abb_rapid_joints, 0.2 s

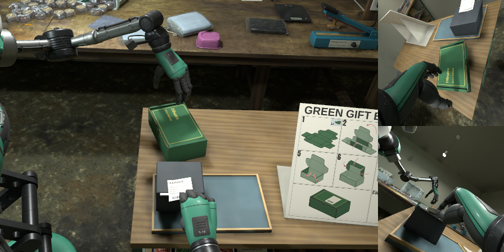R joints 34 45 -11 70 144 -89 -89, 507 -259 925, 11 88 -47, 5 47 88, 0, tips 15 42 124, 17 52 125, 6 45 63, -10 42 56, -22 41 51. L joints 73 34 -44 86 71 -88 -19, 587 140 944, -5 14 -99, -54 83 14, 80, tips 15 1 125, 21 -94 125, 4 -94 125, -13 -95 121, -28 -96 107. Torso joints 203. Base. Camera 288 -811 1639, 28 72 -64, 94 -32 6
T_ROB_R: MoveAbsJ [33.7,44.9,-11.4,70.1,144.4,-89.2,-88.8], vmax, fine, tool0;
T_ROB_R: g_MoveTo 0.0;
T_ROB_R: Set_thumb [15.0,41.8,123.5];
T_ROB_R: Set_index [16.6,52.0,125.2];
T_ROB_R: Set_middle [6.2,45.2,62.6];
T_ROB_R: Set_ring [-10.0,42.3,56.3];
T_ROB_R: Set_little [-21.7,41.5,51.4];
T_ROB_L: MoveAbsJ [73.3,34.0,-44.4,85.9,71.4,-87.9,-19.1], vmax, fine, tool0;
T_ROB_L: g_MoveTo 80.3;
T_ROB_L: Set_thumb [15.1,1.1,124.6];
T_ROB_L: Set_index [21.0,-94.2,125.3];
T_ROB_L: Set_middle [4.0,-94.3,125.2];
T_ROB_L: Set_ring [-12.7,-95.1,121.4];
T_ROB_L: Set_little [-27.7,-95.7,106.7];
Set_torso [203.1];
Set_base [0.0,0.0,0.0];

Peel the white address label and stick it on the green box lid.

T_ROB_R: MoveAbsJ [33.3,44.7,-8.6,70.8,143.4,-90.2,-86.7], vmax, fine, tool0;
T_ROB_R: Set_thumb [16.4,53.3,119.0];
T_ROB_R: Set_index [19.4,39.0,120.2];
T_ROB_R: Set_middle [6.2,44.3,63.1];
T_ROB_R: Set_ring [-10.4,41.8,56.8];
T_ROB_R: Set_little [-21.1,40.6,52.0];
T_ROB_L: g_MoveTo 79.8;
T_ROB_L: Set_thumb [15.2,1.2,124.4];
T_ROB_L: Set_index [21.0,-94.9,125.3];
T_ROB_L: Set_middle [4.1,-94.0,125.3];
T_ROB_L: Set_ring [-12.7,-95.1,121.3];
T_ROB_L: Set_little [-27.9,-95.3,106.9];
Set_base [-0.1,0.1,0.0];
